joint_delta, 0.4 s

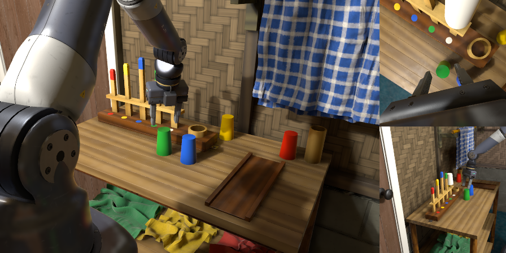R joints -11 46 82 14 41 -48, 574 142 109, 16 20 -97, 76 -65 -1, 59. Torso joints 503. Base. Camera -135 -358 466, 79 46 -40, 51 -86 2

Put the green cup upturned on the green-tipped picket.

R500501514504486495500 B500500500
